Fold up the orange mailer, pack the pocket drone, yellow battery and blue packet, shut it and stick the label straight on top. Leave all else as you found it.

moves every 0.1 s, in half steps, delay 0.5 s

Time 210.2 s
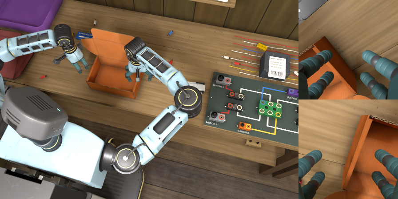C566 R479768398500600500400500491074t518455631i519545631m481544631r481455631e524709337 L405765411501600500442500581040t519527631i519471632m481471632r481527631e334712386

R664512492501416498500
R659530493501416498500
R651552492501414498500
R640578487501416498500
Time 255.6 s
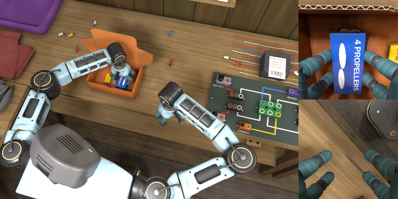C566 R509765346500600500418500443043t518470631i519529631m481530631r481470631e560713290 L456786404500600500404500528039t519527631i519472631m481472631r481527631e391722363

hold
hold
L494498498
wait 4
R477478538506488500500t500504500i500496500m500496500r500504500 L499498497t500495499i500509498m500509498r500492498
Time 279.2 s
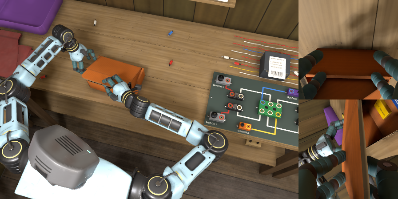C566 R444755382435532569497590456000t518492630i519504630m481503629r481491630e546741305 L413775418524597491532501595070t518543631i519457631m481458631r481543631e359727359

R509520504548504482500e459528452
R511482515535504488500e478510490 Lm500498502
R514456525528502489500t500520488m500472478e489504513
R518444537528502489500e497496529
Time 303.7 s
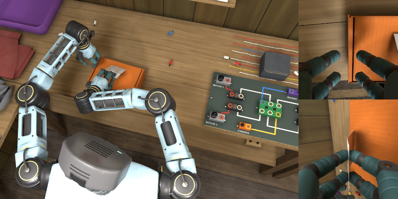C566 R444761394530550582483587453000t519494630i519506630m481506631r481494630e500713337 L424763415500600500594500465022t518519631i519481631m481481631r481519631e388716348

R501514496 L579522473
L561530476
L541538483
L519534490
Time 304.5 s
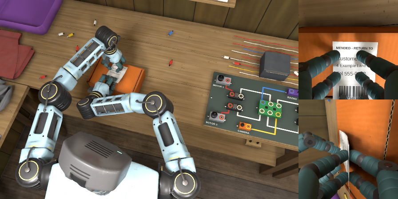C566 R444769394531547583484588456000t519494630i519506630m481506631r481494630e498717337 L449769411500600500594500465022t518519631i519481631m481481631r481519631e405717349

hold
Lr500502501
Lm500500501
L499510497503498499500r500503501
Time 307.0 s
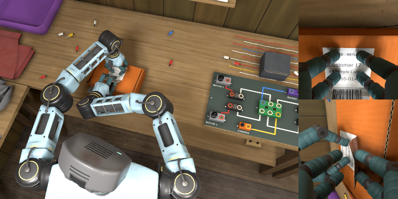C566 R444769394531547583484588456016t519485631i519517631m481518631r481485631e498717337 L451774411500600501594500466022t518518631i519481631m481481631r481520632e405720348

R487498463m500492498 Lr500499500
R488498463m500498499 L499508497
R492500471m500502501 Lr500499500
R493500474
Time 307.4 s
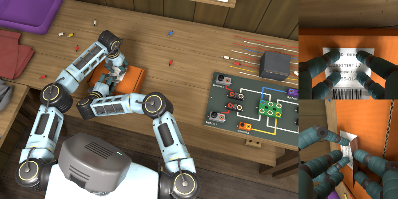C566 R444769393531547583484588456015t519485631i519516631m481517631r481485631e498717337 L451773411501600501594500466021t518519631i519481631m481481631r481521631e405720348

R498498471
R523492464m500502500e519484507 Li500498500
R554486454m500501500e541456511 Le505504498
R583480457e558434511 Lt500502500i500498501
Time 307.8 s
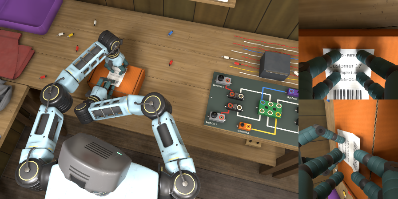C566 R442769388531547583484588456014t519485631i519515631m481512630r481485631e497717337 L451773411501600501594500466021t519519631i519482631m481481631r481520631e405720348

R592478461e567430509
R571484476e550450504
R541490488
R517496496 Li500497501
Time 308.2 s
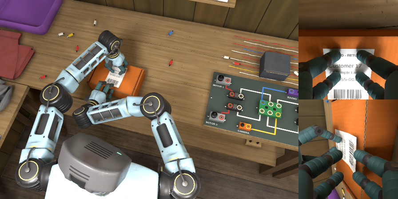C566 R442769383530547583484588456014t519485631i519515631m481514631r481485631e497717337 L451773411501600501594500466021t519519631i519482631m481481631r481519631e405720348

Lt500502501
hold
hold
hold
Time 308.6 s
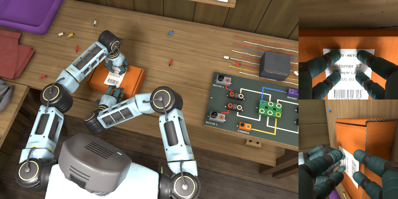C566 R454766377530547583484588456014t519485631i519515631m481515631r481485631e506707338 L451774411501600501594500466021t519519631i519482631m481481631r481519631e405720348

hold
R504502501
Lt499502501i500496501
R504502501
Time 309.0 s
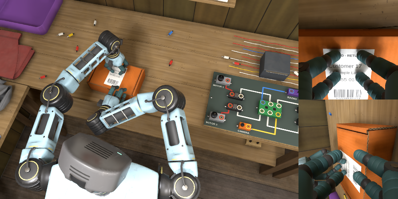C566 R456765376531547583484588456014t519485631i519515631m481515631r481485631e508706338 L451774411500600501594500466021t519519631i519482631m481481631r481519631e405720348

Li500496502
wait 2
R531492493489504513500e537474499 L498496495503502499500t500502501
R562484483478508524500e587456497 L497486492505502498500
R587478475468510533500e628456491 L498482478505500498500t500502501
R595476470465512536500e644470483 L497484464t500499500i500499500
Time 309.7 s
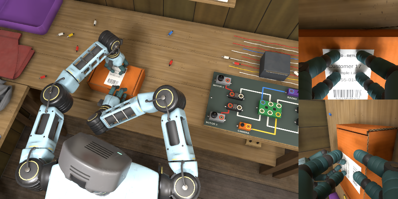C566 R457766376531547583484588456014t519485631i519515631m481515631r481485631e508706338 L451773411501600501594500466021t518519631i519481631m481481631r481519631e405720348

R596474468464512538500 L497498464i500502499
R595474470466512538500 L497514475500500500500
R594474472466512538500e655514444 L498520489t500499499i500502499
R590476472467512536500 L500518496
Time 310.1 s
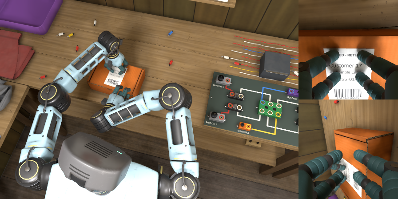C566 R463765375529555579476583450014t519485631i519515631m481515631r481485631e513703338 L450773411501600503594500465025t518520632i519479632m481481631r481519631e403720349

R565482480475510527500
R535490488
L499496497
L495484496
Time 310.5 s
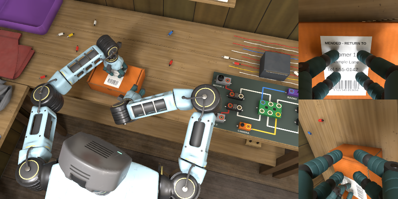C566 R480760370517576562454562436014t519485631i519515631m481515631r481485631e544699332 L450773406502600504594500466023t518519632i519480632m481481631r481519631e396722348

L484480485
R501498498 L475482475
L475500475
L483516483
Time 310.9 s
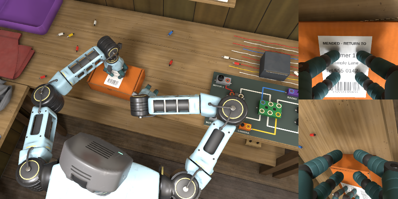C566 R488759367510584553445549432014t519485631i519515631m481515631r481485631e556701325 L450774406501600504594500466022t518519631i519480631m481480631r481518631e396722348

L490522492
L497520497
L499512497
L499508497
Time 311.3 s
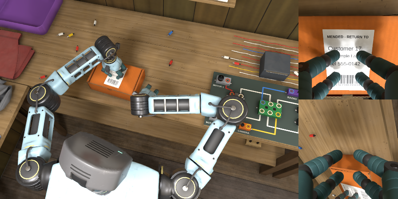C566 R488759367510584553445549432014t519485631i519515631m481515631r481485631e557701325 L448771404502600504594500466022t518519631i519481631m481481631r481519631e392721348

L499496497
L498484493
L497480480m500500501
L496482466
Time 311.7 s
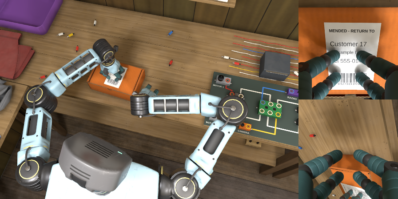C566 R488758367510584553445549433014t519485631i519515631m481515631r481485631e557701325 L446774402502600504594500466022t518519631i519481631m481481631r481519631e389723348

L496500466
L498516478
L498524489
L500520496
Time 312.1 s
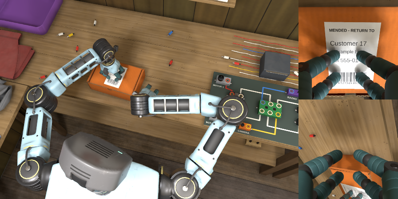C566 R488759367510584553445549432014t519485631i519515631m481515631r481485631e557701325 L446773402502600504594500466022t518519631i519481631m481481631r481519631e389722348

L499512497
hold
hold
hold
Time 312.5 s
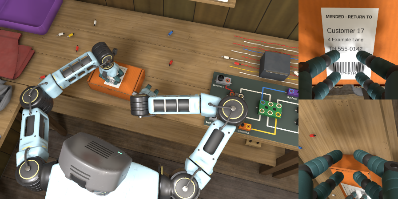C566 R488758367510584553445549432014t519485631i519515631m481515631r481485631e557701325 L446773398502600504594500466022t518519631i519481631m481481632r481519631e385723347

Rt500488500i500512500m500513500r500487500 L483480504496500500500t500512500i500488500m500487500r500514500
Rt500482500i500518500m500518500r500482500 L462456511493500502500t500514500i500484500m500482500r500518500
L430444525493500502500
L405452530i500494500m500494500r500506500
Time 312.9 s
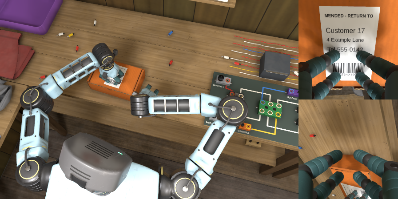C566 R488759367510584553445549433014t519485631i519515631m481515631r481485631e557701325 L446774398501600504594500466022t518519631i519481631m481481631r481519631e385723347

Rt500498500 L390464535r500499500
L382472538m500502500r500498500
L382474540
L382474540
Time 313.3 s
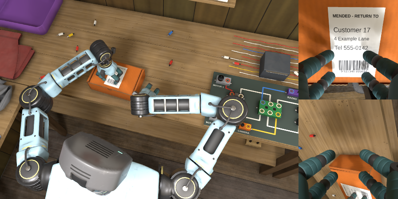C566 R488759367510584553445549432039t519471631i519527632m481527631r481473631e557701325 L442770399501600502594500465044t518530631i519470631m481469631r481531631e385722347

L382474538
L390476535
L420482523
L457490511
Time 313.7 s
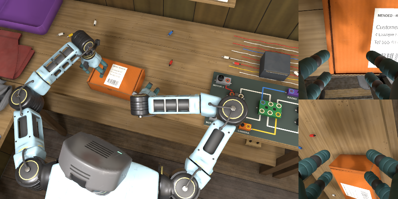C566 R488759367510584553445549432050t519467631i519533631m481533631r481467631e557701325 L422764406501600500594499465050t518533631i519466631m481466631r481533631e376718345

hold
hold
hold
hold
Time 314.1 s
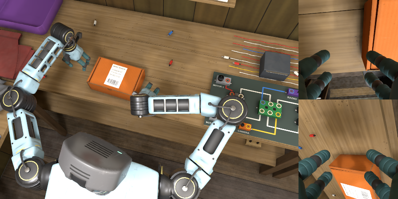C566 R488759367510584553445549432050t519467631i519533631m481533631r481467631e557701325 L405761412501600500594499465050t518533631i519466631m481467631r481533631e372716344

hold
hold
R501500496 L503498497
hold
hold
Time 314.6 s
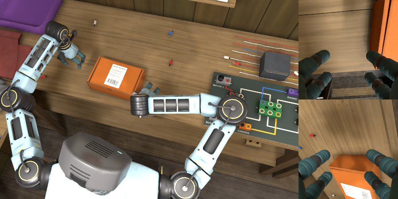C566 R488759367510584553445549432050t519467631i519533631m481533631r481467631e557701325 L402760413500600500594500465050t518533631i519466631m481467631r481533631e371715343

hold
hold
hold
hold
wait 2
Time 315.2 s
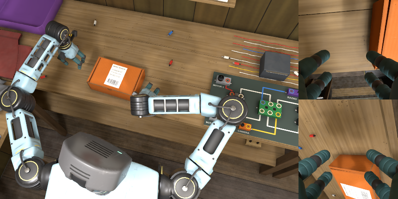C566 R488759367510584553445549432050t519467631i519533631m481533631r481467631e557701325 L402760413500600500594500465050t518533631i519466631m481467631r481533631e372715343

hold
hold
hold
hold
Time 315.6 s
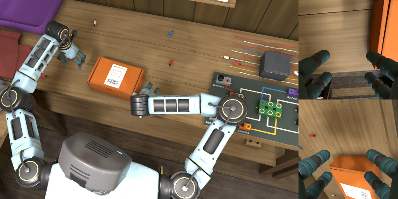C566 R488759367510584553445549432050t519467631i519533631m481533631r481467631e557701325 L402760413500600500594500465050t518533631i519466631m481467631r481533631e372715343

hold
hold
hold
hold
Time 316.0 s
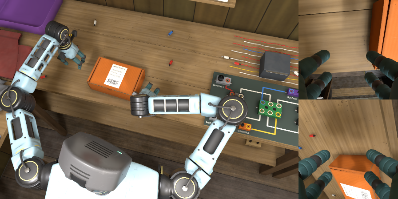C566 R488759367510584553445549432050t519467631i519533631m481533631r481467631e557701325 L402760413500600500594500465050t518533631i519466631m481467631r481533631e372715343

done
